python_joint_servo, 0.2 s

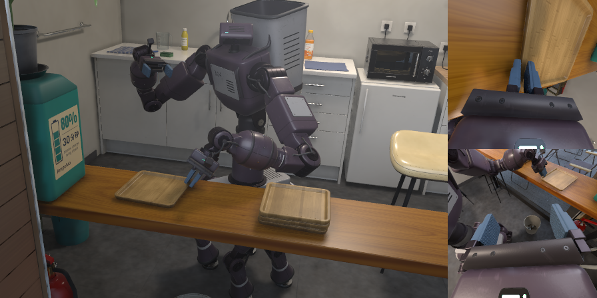R joints 46 38 -1 135 -78 74 -22, 461 -90 1165, -3 96 -29, 99 7 12, 94. L joints 16 52 11 113 48 -76 -116, 605 458 925, 62 -4 -79, 57 -67 48, 10. Torso joints 191. Camera 1222 1596 1574, -51 -77 -38, -84 53 4
right.servo_j([0.803, 0.661, -0.020, 2.351, -1.365, 1.294, -0.390])
right.gripper.move(0.094)
left.servo_j([0.283, 0.904, 0.185, 1.972, 0.830, -1.321, -2.028])
left.gripper.move(0.010)
torso.move(0.191)

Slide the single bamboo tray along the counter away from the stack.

right.servo_j([0.801, 0.661, -0.019, 2.351, -1.364, 1.294, -0.391])
left.servo_j([0.384, 0.900, 0.102, 1.909, 0.891, -1.299, -2.130])
left.gripper.move(0.000)
